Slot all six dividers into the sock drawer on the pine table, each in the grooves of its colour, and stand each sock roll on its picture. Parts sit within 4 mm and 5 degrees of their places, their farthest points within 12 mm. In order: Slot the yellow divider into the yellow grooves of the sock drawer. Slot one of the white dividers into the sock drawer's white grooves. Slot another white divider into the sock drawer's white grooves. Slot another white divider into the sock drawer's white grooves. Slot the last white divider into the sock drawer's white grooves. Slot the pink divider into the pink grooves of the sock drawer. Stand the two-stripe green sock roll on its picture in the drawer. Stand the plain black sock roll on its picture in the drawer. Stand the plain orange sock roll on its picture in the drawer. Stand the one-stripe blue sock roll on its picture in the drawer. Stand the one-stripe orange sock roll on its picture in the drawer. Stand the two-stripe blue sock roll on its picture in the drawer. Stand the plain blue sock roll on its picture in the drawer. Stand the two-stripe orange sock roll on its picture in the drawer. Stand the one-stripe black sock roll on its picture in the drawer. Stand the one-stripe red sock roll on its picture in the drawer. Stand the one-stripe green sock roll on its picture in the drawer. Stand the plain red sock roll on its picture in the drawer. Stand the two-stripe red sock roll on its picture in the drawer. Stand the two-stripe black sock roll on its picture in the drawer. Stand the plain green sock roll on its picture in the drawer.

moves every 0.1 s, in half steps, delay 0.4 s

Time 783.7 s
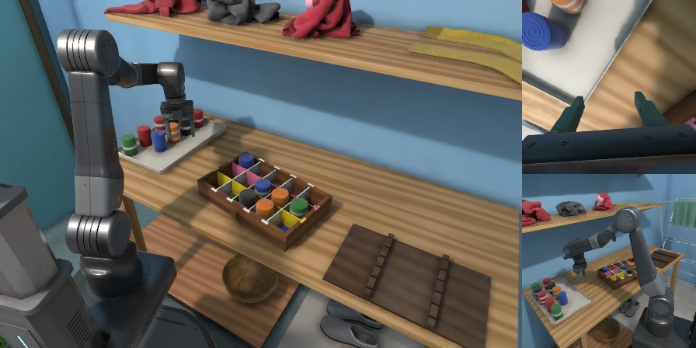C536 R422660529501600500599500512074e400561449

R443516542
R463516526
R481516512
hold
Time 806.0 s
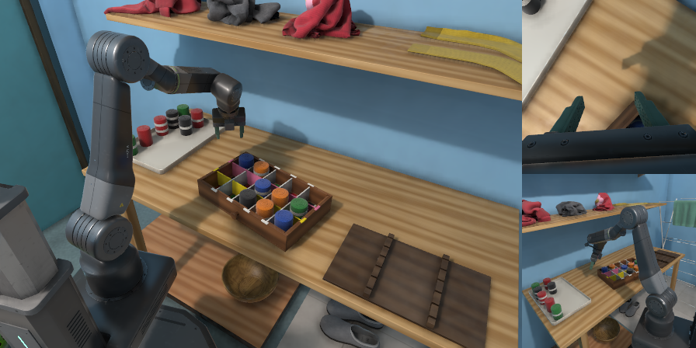C536 R467659529496593537599500511074e418561444

R425500577
R425500577504498501500
R425502577
R427502576504500501500
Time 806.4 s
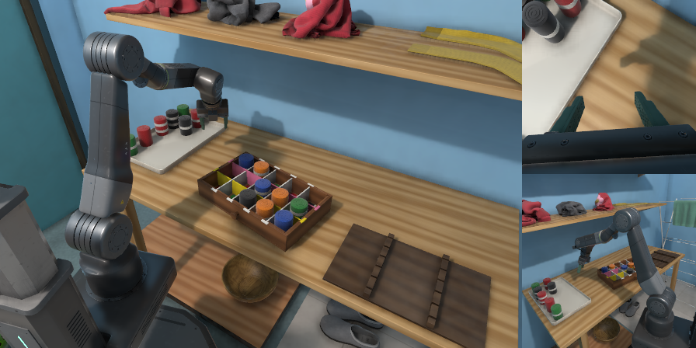C536 R454659544496592538599500511074e414563450

R427504576
R430506574
R438512564502500500500
R452514550
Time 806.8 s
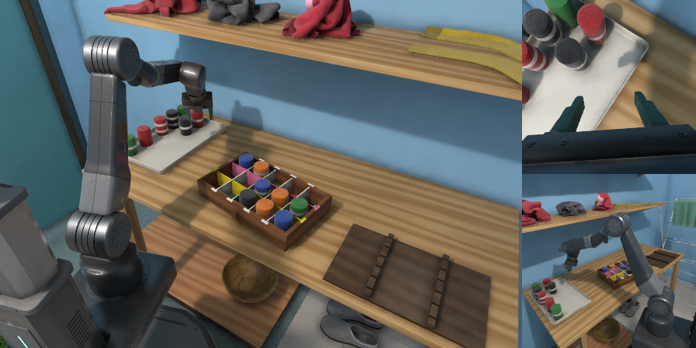C536 R437659561495592540599500512074e409567459

R468516532
R484514515
R495508505
hold
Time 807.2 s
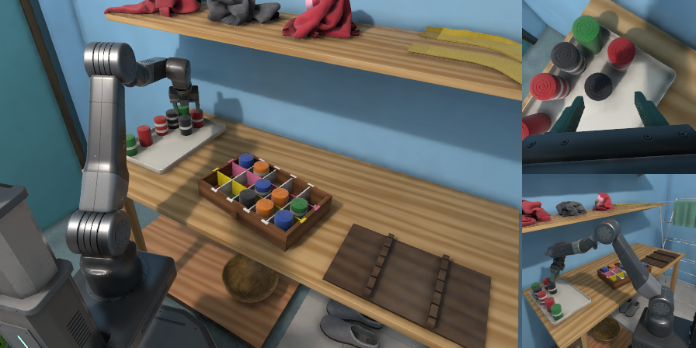C536 R422660577495591541599500511074e403574470

hold
hold
hold
hold
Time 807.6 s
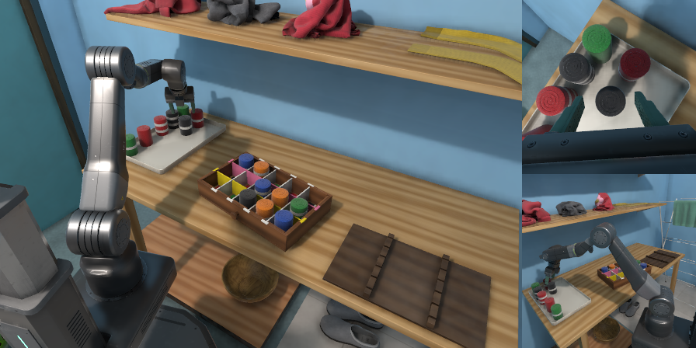C536 R418663582495591541599500511074e401577473

R501500496
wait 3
R500518498
R502536498
R502542498
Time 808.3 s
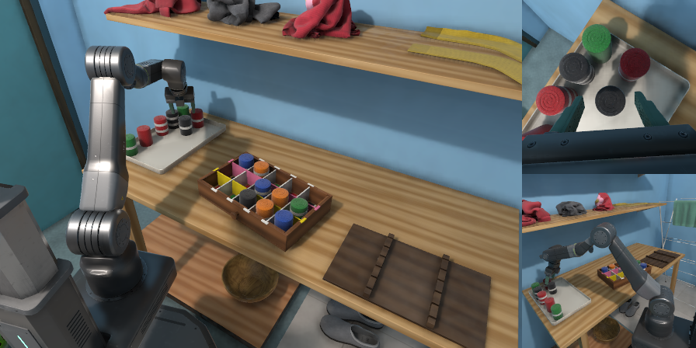C536 R418663582495591542599500511074e401577473

R500536498
R498522498
hold
hold
R500500498500500500462
